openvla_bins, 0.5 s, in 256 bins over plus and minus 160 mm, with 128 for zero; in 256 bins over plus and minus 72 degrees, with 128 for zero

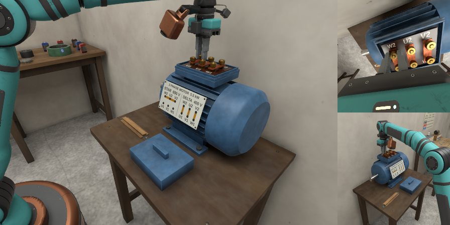R 119 -209 692, 1 86 52, 58 42 -70, 19. Base. Camera 489, -1 -86 -52

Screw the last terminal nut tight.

129 128 128 127 46 78 78 128 128 128
